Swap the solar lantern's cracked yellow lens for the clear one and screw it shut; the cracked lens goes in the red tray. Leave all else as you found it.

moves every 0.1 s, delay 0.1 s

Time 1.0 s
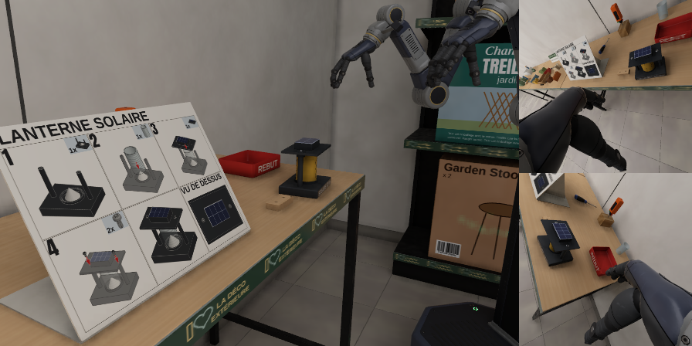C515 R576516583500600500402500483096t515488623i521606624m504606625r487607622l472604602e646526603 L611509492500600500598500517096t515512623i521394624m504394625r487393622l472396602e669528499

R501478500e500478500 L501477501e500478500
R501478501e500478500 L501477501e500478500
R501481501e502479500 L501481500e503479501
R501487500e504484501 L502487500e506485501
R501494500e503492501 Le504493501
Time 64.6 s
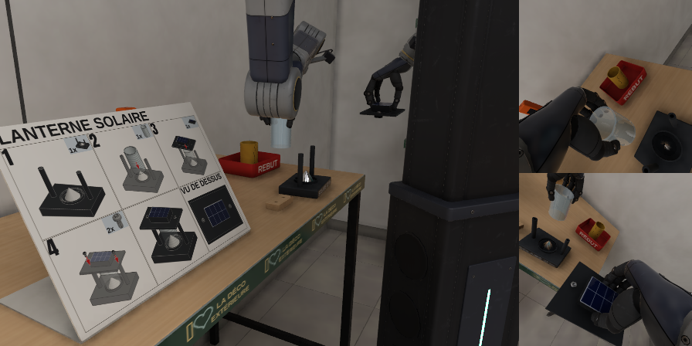C515 R591530553500600500412500548044t515515624i521574625m504574625r487574621l472570610e602511476 L517539530500600500559500419051t515487624i521421625m504421625r488428622l472426609e506512437

L532499497500497499500
L518503498
L507502498
L501500498
hold
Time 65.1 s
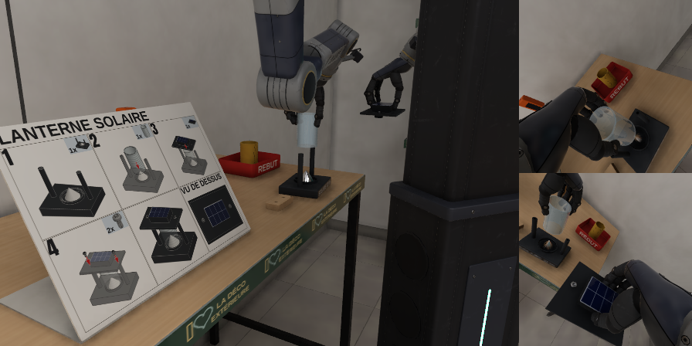C515 R591530553500600500412500548044t515515624i521574625m504574625r487574621l472570610e602511476 L533538529500600501562500422051t515487624i521421625m504421625r488428622l472426609e511510441

hold
L499505498
L499511497
L499522497
L499530498500501500500
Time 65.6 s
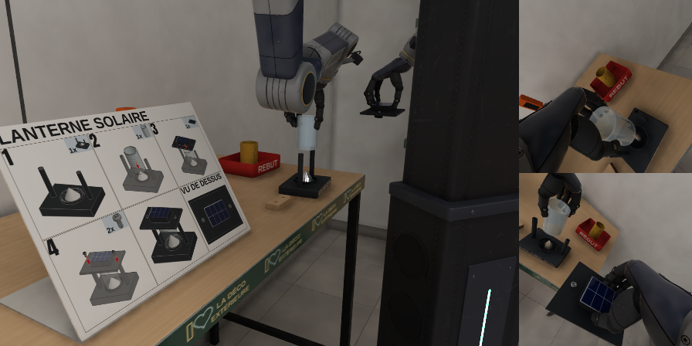C515 R591530553500600500412500548044t515515624i521574625m504574625r487574621l472570610e602511476 L533541529501600500562500422051t515487624i521421625m504421625r488428622l472426609e511510440

L499534498
L499533498
L499525498
L499515498
L500506498
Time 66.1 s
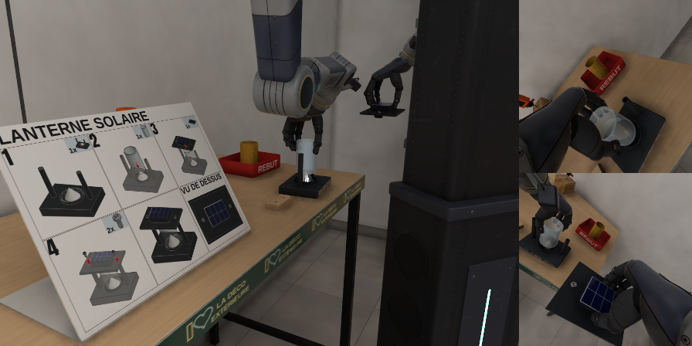C515 R591530553500600500412500548044t515515624i521574625m504574625r487574621l472570610e602511476 L533558528501600500561500421051t515487624i521421625m504421625r488428622l472426609e510512437

L500501499
hold
hold
L499502498501500500500
L499506499
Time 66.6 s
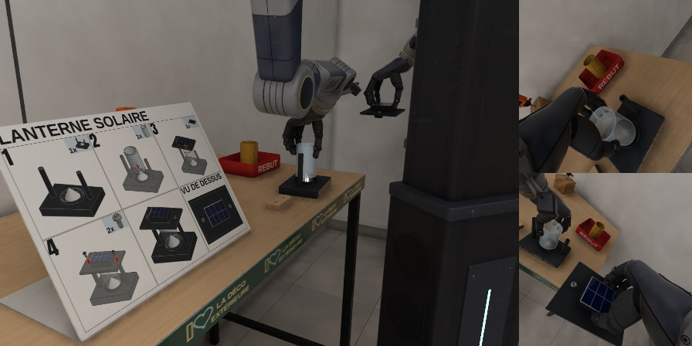C515 R591530553500600500412500548044t515515624i521574625m504574625r487574621l472570610e602511476 L533560529501600500561500421051t515487624i521421625m504421625r488428622l472426609e510512437

L499508499
L500506499
L500505498
L499505498
hold
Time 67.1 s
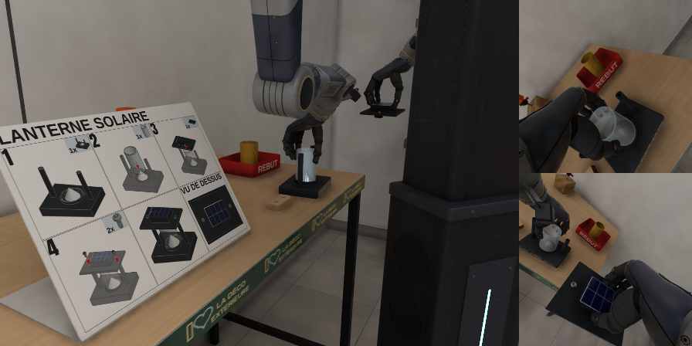C515 R591530553500600500412500548044t515515624i521574625m504574625r487574621l472570610e602511476 L533564529501600501561500421051t516487624i521421625m504422625r488428622l472426609e510512437

hold
L499501499t501484498i499510499m500506499
Lt500495500i500503500m500502500
Lt500501500i500499500m500499500r500499500l500499500
Lt500502500i500498500m500498500r500497500l500497500
Lt500503500i500497500m500497500r500496500l500496500
Lt500503500i500496500m500496500r500495500l500495500
Lt500508500i500491500m500490500r500486500l501487499
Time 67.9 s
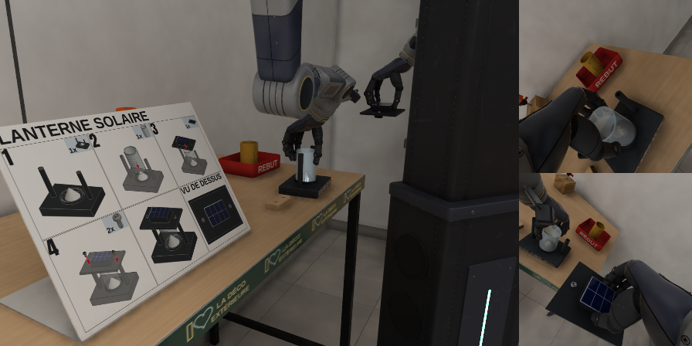C515 R591530553500600500412500548044t515515624i521574625m504574625r487574621l472570610e602511476 L533564529501600501561500421056t516490624i521419625m504419625r488425622l472423609e510512437

Lt500506500r500486500
hold
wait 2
Lr500499500
R499499498
R493500495
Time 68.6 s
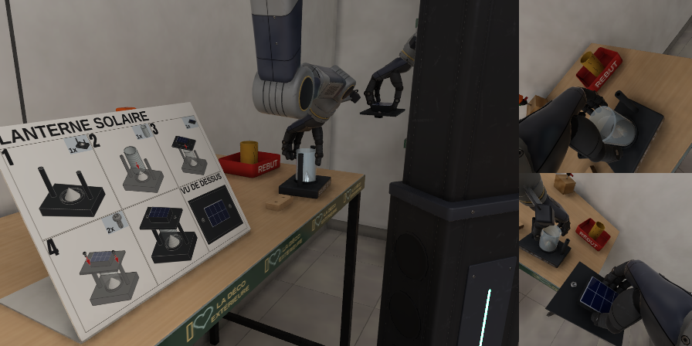C515 R591530553500600500412500548044t515515624i521574625m504574625r487574621l472570610e602511476 L533564529501600501561500421072t515497624i521410625m504410625r488410622l473410608e510512437

R485501492500499500500 L500497498
R473503487500498500500 L500490498
R463505483500498500500 L499482498
R458507480500498500500 L496470499500499500500
R456508479500498500500 L492462499t500496500i500503500m500503500r500503500l500500501
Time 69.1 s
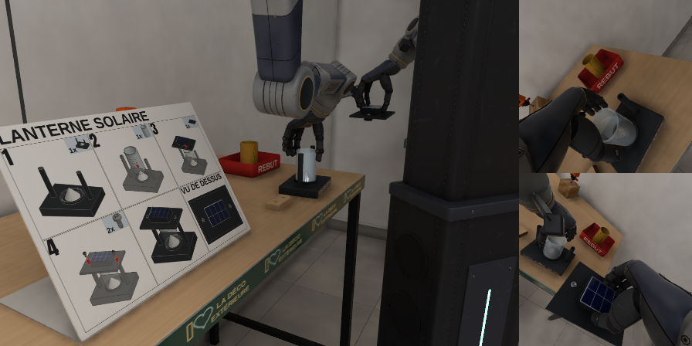C515 R580532549500600499411500546044t515515624i521574625m504574625r487574621l472570610e599513471 L533560529501600501561501421072t515497624i521410625m504410625r488409622l473410608e510512437

R455508479499497500500 L477466499500498500500t500495500i500502500m500501500
R456507479 L461474499500497500500t500497500i500502500m500502500
R455507479500498500500 L451481499500496500500t500494500i500504500m500502500
R455507479500497500500 L448484498500496500500t499500500i500501500m500501500
R455508479499497501500r502496500 L447486498500496500500
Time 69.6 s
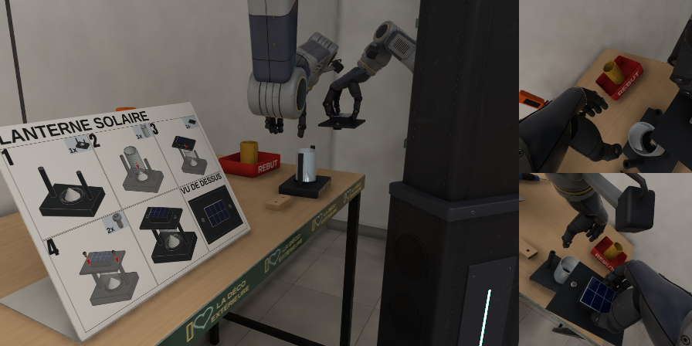C515 R556537539500600499409501542044t515515624i521574625m504574625r487574621l472570610e596516463 L518544529501600501565501424065t516492625i521413625m504412625r488412622l473410609e506513436

R457509479499498501500 L448486499500496500500
R462514481500498500500 L449485499500496501500
R469519485500498500500 L449485499500496501500t500501500
R482519491 L449485499500496500500
R494516496 L448485500500496500500
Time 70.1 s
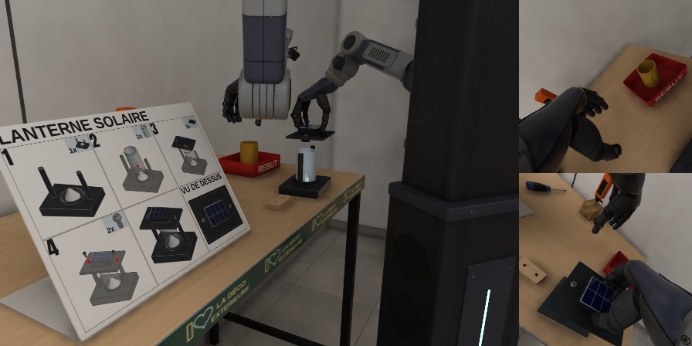C515 R534545529500600497407502538044t515515624i521574625m504574625r489575622l472570610e594516460 L489537529501600501570500429065t515493625i521413625m504412625r488412622l473410609e501513436

R500509499 L449485499500496500500
L449485499500496501500
L449486499500496501500
L449486499500496500500
L448485499500496500500
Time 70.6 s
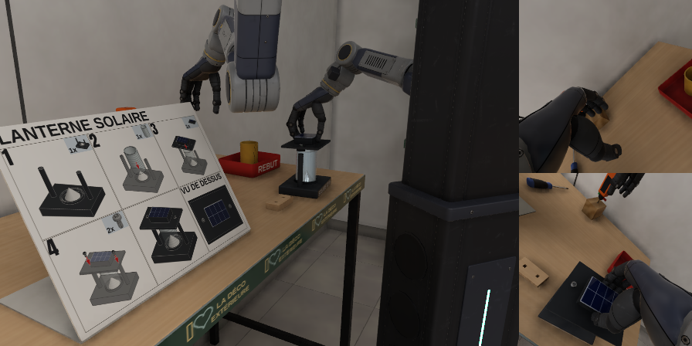C515 R532549529500600497407501538044t515515624i521574625m504574625r489575622l472570610e594516458 L461529530501600500575500434066t515494625i521413625m504412625r488412622l473410609e495510442

L449485499500496501500
L449485499500496501500
Rt502533491r500495499 L449485499501496501500
L449485499501496501500
L450486499500496500500
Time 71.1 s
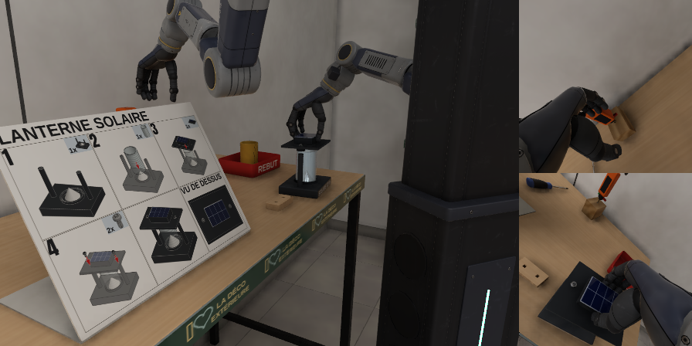C515 R532549529500600497407501538044t515515624i521574625m504574625r489575622l472570610e594516458 L432522531500600500580500440066t515494625i521413625m504412625r488412622l473410609e485503451

L451491499500496500500
L456498498500496501500
L474508498
L492514499
L501511499
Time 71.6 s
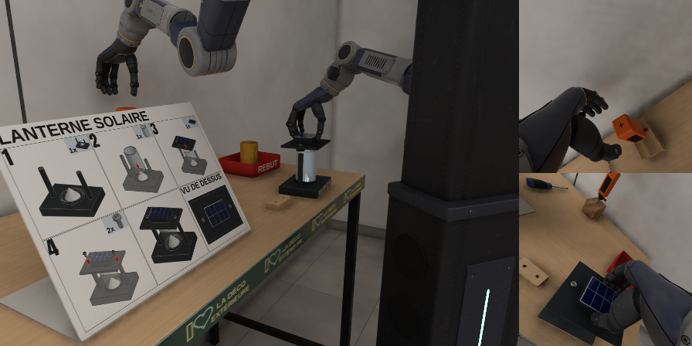C515 R532549529500600497407501538044t516515624i521574625m504574625r489574622l472570610e594516458 L409519532500600500584500445066t515494625i521413625m504412625r488412622l473410609e474494457

hold
hold
hold
hold
hold
L502499499
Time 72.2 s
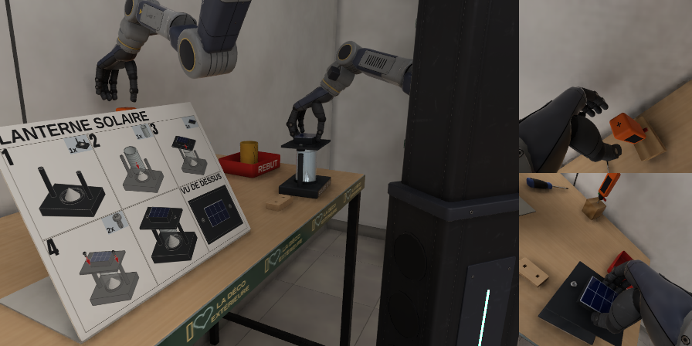C515 R532549529500600497407501538044t516515624i521574625m504574625r489574622l472570610e594516458 L409523532500600500584500445066t515494625i521413625m504412625r488412622l473410609e475495456

R502499500 L503499499
L503499499
hold
hold
R501500499501500500500 L501504503499501500500t500496500i500504500m500504500r500504500l500504500
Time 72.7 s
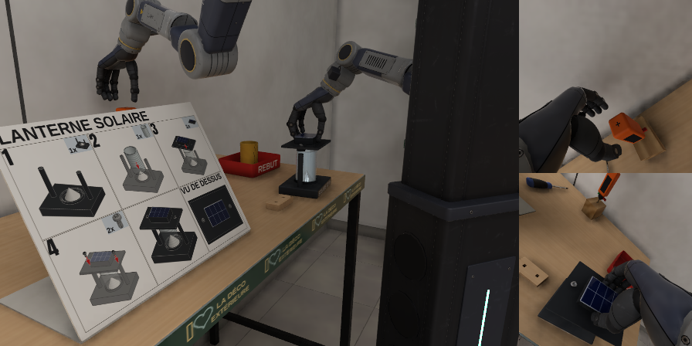C515 R532549529500600497407501538044t516515624i521574625m504574625r489574622l472570610e594516458 L409523532500600500584500445066t515494625i521413625m504412625r488412622l473410609e475495456

R501502499502501500500 L501511506498501499500i500505500m500505500l500505500
R501505499 L502522505t500496500r500504500
R501507499 L502532501499500500500t500493500i500504500
R501506499 L502535498t500499500i499500500
R501504499 L501531498t500494500i500504500m500503500r500507500l500506500
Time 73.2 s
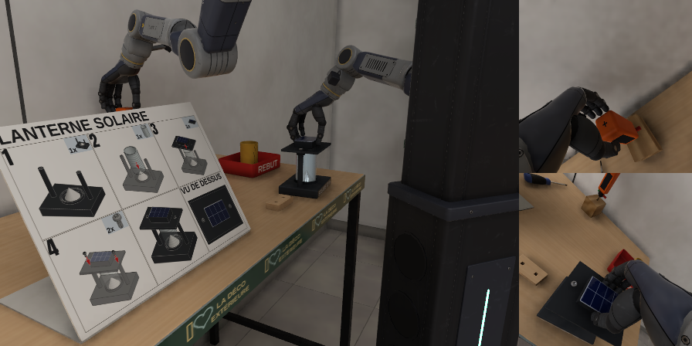C515 R533552529500600499408501539044t516515624i521574625m504574625r489574622l472570610e595517457 L410534534501600497583498444054t515487625i521419625m504417625r488417622l473415609e475495456

R501502499 L501523498t500498500r500503500l500504500
L501515498t500496500i500505500m500505500r500505500l500505500
L501507498t500496500i500505500m500505500r500505500l500506500
Li500505500m500505500r500505500
Lt500496500i500505500m500505500r500506500l500505500
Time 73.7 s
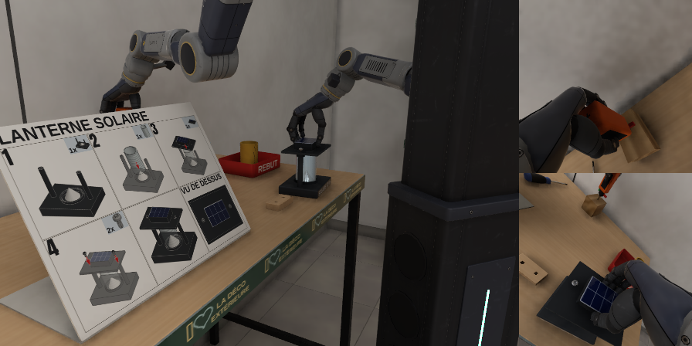C515 R533553529500600499408501539044t516515624i521574625m504574625r489574622l472570610e595517457 L410544533501600497583498445043t515482625i521425625m504423625r488424622l473424609e475497454

Lt500501500i500505500m500505500r500506500l500505500
Lt500501500i500500499m500505500r500506500l500505500
Li500499500m500505500r500506500l500505500
Lt500493499i500504500m500501500r500503500l500503500
Lt501480496i500511498m500504498
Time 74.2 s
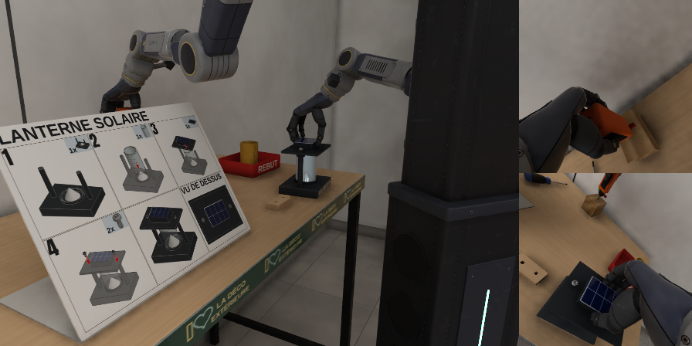C515 R533553529500600499408501539044t516515624i521574625m504574625r489574622l472570610e595517457 L409544533500600497583498445040t515484625i521427625m504429626r488434622l473431609e475497454

Lt502469491i499516496m500507497
Lt503467490i499518495m501510497
Rt501526495i500486497m500492498r499497499 L501497500t503467490i499519495m501511497r500501500l500501500
Rt500509499i500495499m500497499r500499500 L501490500t503468490i500520494m501512496
Rt500499500i500501500m500501500r500501500l500501500 L501480500m500512496
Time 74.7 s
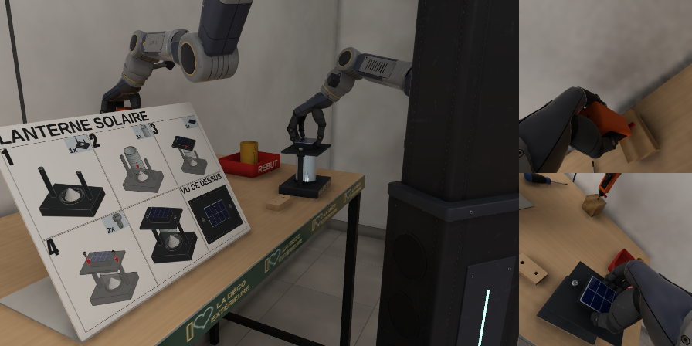C515 R533553529500600499408501539044t516515625i521574625m504574625r488574621l472570610e595517457 L410543533501600497583498445036t515479624i521428626m504428626r488434622l472433609e475497454

Rt500498500i500502500m500502500r501502500l500503500 L500465500
Rt500498500i500503500m500503500r500504500l500504500 L501455500500501500500
Rt500497500i500504500m500504500r500505500l500505500 L506452499500502500500
R501499499t500491499i500511500m500511500r500511500l500517500 L513456498500504500500
R501493499t499493500r499510500l501514500 L529467496500510500500
